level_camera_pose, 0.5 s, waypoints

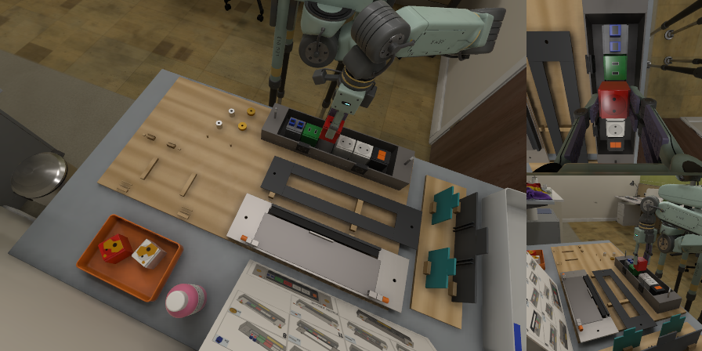R 198 506 383, -1 100 0, 40 1 92, 44. Base. Camera 624, 3 90 42, 100 -4 0
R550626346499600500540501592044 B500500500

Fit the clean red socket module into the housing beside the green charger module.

R550627346500600500539500592040
